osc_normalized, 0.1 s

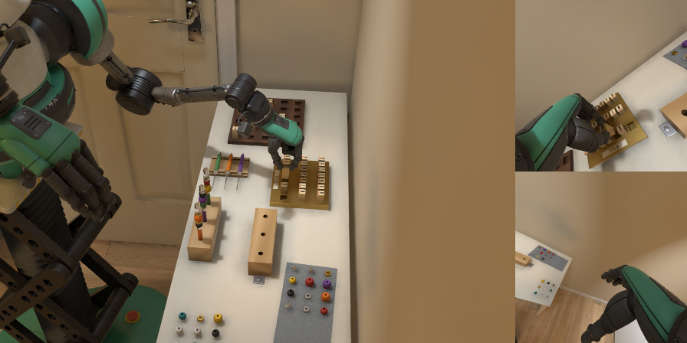R 368 -308 479, -1 0 -100, 100 0 -1, 96, tips 15 -12 123, 21 106 124, 4 106 125, -13 107 122, -28 104 102. L 513 270 84, 0 0 -100, -97 -23 0, 3, tips 15 -35 125, 16 -60 126, 7 -45 63, -10 -42 56, -22 -41 51. Base. Camera 795 -789 1036, -24 71 -66, 95 31 0

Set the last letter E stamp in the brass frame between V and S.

[0.000, 0.000, 0.000, 0.000, 0.000, 0.000, -1.00, 0.000, 0.000, 0.000, 0.000, 0.000, 0.000, 0.000, 0.000, 0.000, 0.000, 0.000, 0.000, 0.000, 0.000, 0.000, -0.002, 0.001, -0.032, 0.000, 0.000, 0.000, 1.00, 0.000, 0.000, 0.000, 0.000, 0.000, 0.000, 0.000, 0.000, 0.000, 0.000, 0.000, 0.000, 0.000, 0.000, 0.000, 0.000, 0.000, 0.000]
